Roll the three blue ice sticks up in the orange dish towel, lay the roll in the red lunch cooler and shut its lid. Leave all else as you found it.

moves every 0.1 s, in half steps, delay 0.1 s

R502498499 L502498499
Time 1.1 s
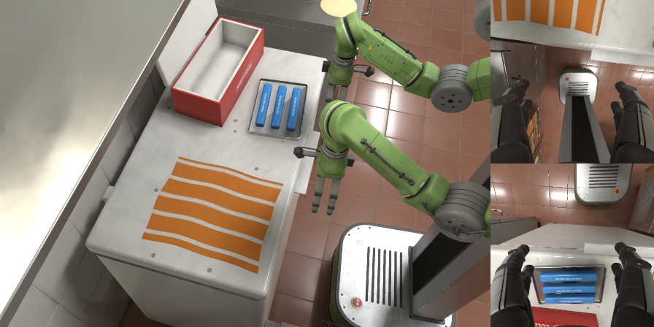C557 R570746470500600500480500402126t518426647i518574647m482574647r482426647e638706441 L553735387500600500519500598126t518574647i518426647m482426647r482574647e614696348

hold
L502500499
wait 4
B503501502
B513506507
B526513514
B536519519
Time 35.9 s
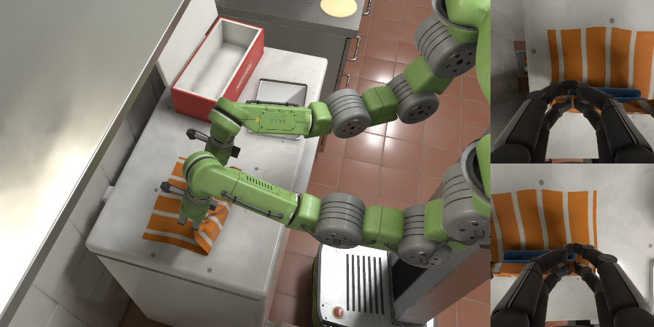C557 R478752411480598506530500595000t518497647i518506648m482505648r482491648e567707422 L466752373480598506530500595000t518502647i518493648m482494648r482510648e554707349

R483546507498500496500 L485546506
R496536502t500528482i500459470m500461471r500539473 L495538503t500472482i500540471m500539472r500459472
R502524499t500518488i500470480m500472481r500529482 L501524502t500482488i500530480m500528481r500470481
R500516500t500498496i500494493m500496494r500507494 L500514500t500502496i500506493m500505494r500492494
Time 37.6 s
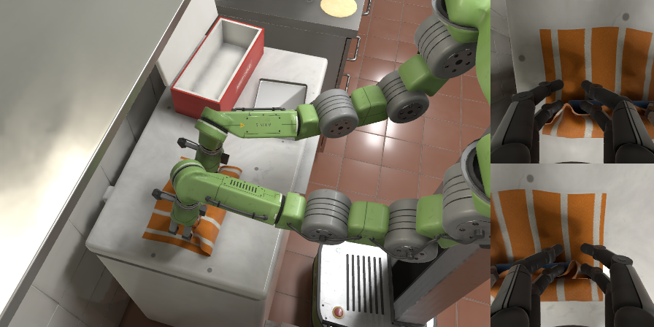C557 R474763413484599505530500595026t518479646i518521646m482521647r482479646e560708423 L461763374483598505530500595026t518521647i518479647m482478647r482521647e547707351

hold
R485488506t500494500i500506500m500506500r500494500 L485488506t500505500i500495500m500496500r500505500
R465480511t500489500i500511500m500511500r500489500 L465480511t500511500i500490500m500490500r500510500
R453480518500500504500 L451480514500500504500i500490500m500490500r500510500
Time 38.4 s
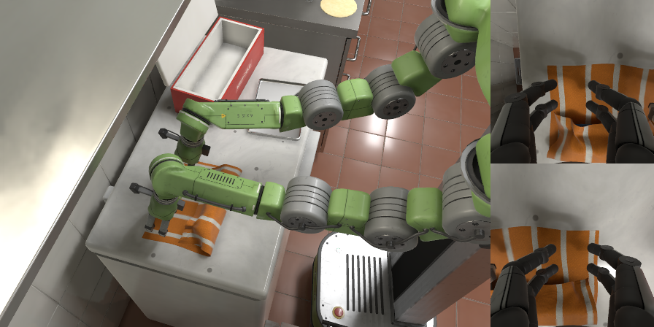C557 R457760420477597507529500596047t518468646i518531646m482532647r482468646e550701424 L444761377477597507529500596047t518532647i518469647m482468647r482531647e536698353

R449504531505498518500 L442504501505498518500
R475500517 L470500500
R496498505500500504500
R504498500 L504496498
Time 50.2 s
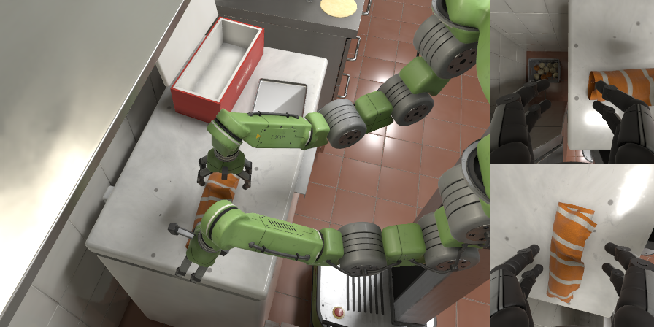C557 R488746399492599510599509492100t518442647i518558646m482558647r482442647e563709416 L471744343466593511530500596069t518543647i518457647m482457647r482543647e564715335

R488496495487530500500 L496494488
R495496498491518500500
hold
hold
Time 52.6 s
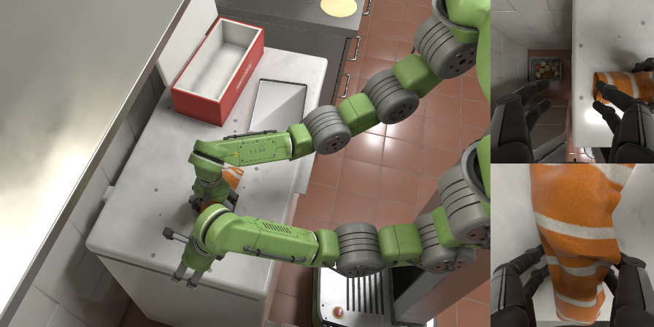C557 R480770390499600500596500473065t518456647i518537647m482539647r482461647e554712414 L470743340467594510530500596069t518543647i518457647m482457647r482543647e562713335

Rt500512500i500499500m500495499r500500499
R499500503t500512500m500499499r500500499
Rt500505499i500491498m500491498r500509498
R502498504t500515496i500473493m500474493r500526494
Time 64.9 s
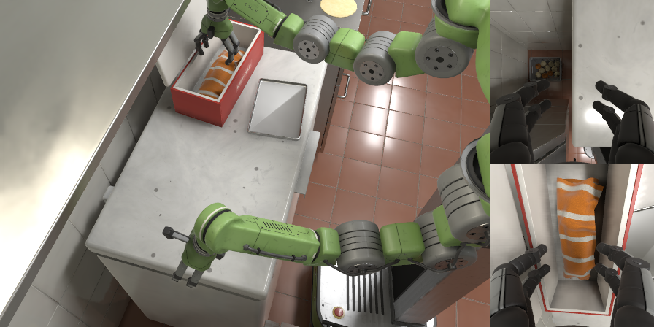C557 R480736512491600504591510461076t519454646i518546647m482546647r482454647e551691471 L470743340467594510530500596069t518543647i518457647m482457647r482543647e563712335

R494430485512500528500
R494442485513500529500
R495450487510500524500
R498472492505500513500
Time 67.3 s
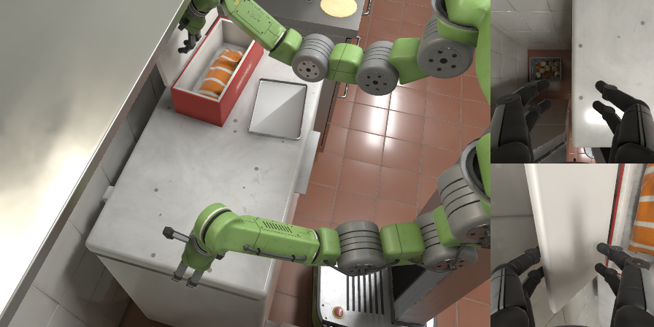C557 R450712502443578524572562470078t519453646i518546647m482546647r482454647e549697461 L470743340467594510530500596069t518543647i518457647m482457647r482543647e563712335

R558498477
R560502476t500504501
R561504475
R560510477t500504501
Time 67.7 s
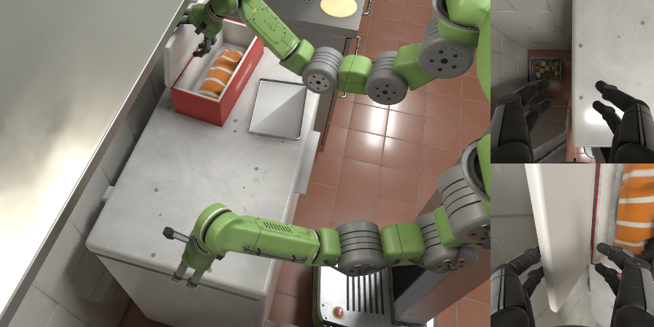C557 R462712497442578524572563470076t519454647i518546647m482546647r482454647e556706458 L470743340467594510530500596069t518543647i518457647m482457647r482543647e563712335

R558512477t500501500
R552522479t500499500
R543532482
R534542487
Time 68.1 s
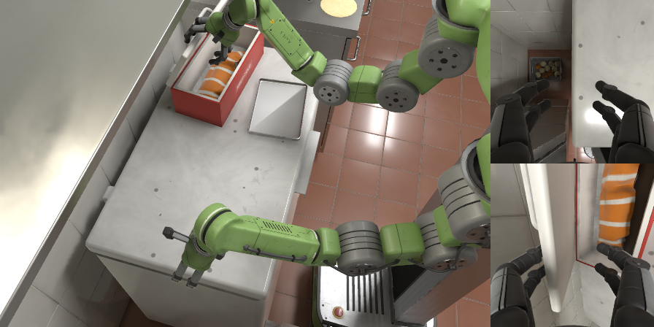C557 R473716493442578524572562470075t519456647i518546647m482546647r482454647e564714455 L470743340467594510530500596069t518543647i518457647m482457647r482543647e562712335

R529546487
R528546490
R526546489
R524540490
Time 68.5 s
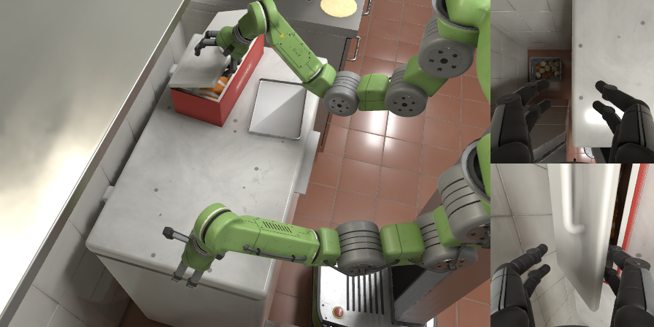C557 R479726490443578524572562470075t519455647i518546647m482546647r482454647e572722452 L470743340467594510530500596069t518543647i518457647m482457647r482543647e562712335

R522532491
R522524491
R524520490
R526512489
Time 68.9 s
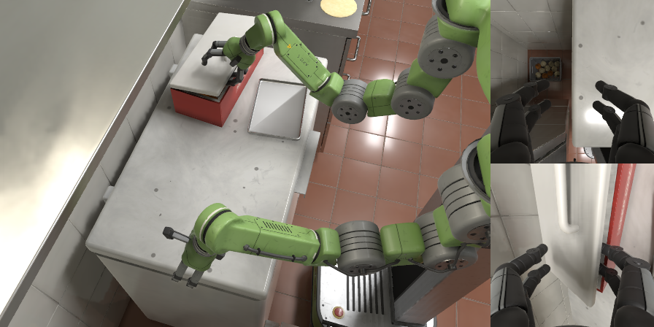C557 R484733488443578524572562470075t519455647i518546647m482546647r482454647e578727449 L470743340467594510530500596069t518543647i518457647m482457647r482543647e562712335

R528504490
R532488488498500496500
R539474484495500491500
R552452479493500486500
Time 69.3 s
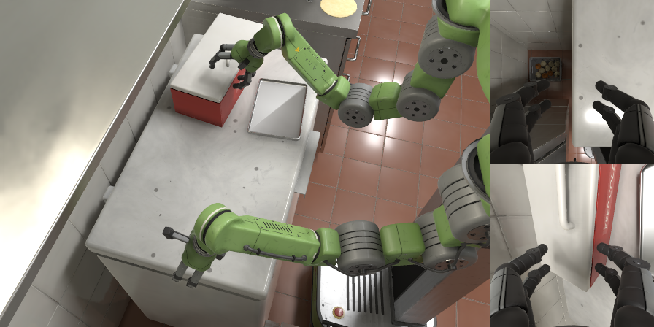C557 R490732486444580523573561470075t519455647i518546647m482546647r482454647e582729447 L470743340467594510530500596069t518543647i518457647m482457647r482543647e562712335

R561438475492500480500
R556442478493500481500
R543456482494500485500
R524476490
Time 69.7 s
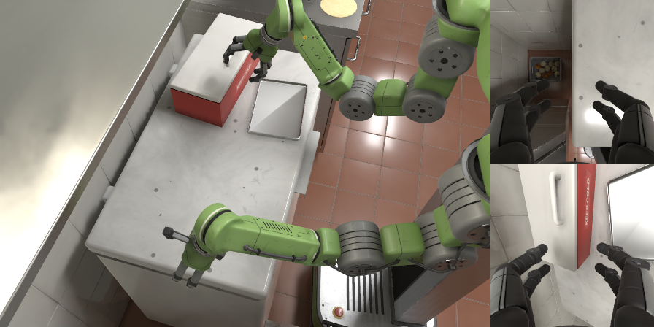C557 R502721481454587519580550467075t519455647i518546647m482546647r482454647e582722447 L470743340467594510530500596069t518543647i518457647m482457647r482543647e562712335

R509490495498500496500
hold
hold
hold
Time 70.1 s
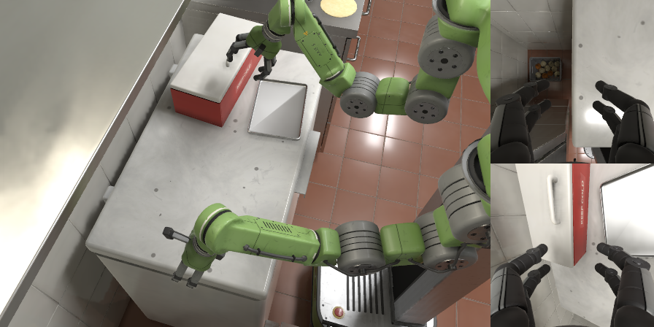C557 R504719480456588518581547466075t519455647i518546647m482546647r482454647e582718447 L470743340467594510530500596069t518543647i518457647m482457647r482543647e562712335

hold
R502500499
R501500502
hold
hold
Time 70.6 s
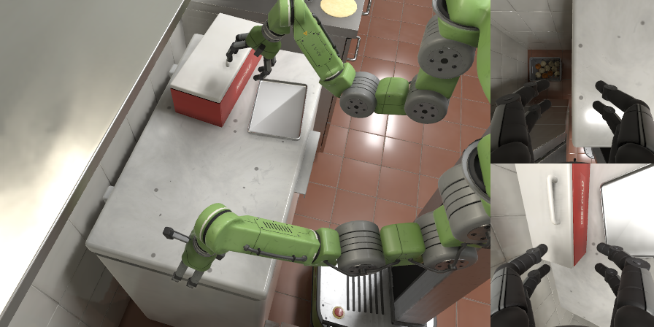C557 R504720480456588518581547466075t519455647i518546647m482546647r482454647e582718447 L470743340467594510530500596069t518543647i518457647m482457647r482543647e562712335

hold
hold
hold
hold
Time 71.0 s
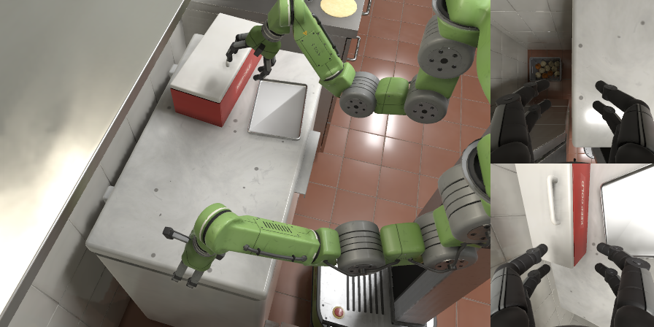C557 R503720480456588518581547466075t519455647i518546647m482546647r482454647e582718448 L470743340467594510530500596069t518543647i518457647m482457647r482543647e562712335

hold
hold
hold
hold
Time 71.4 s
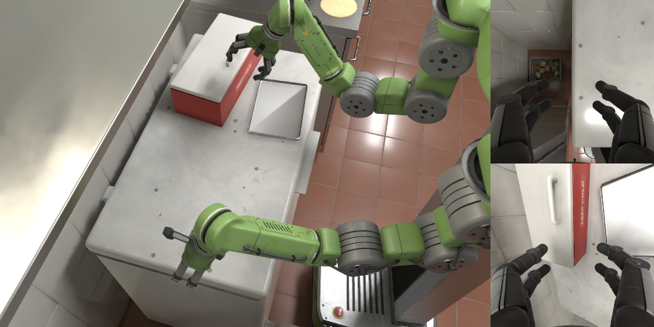C557 R503720480456588518581547466075t519455647i518546647m482546647r482454647e582718448 L470743340467594510530500596069t518543647i518457647m482457647r482543647e562712335

done
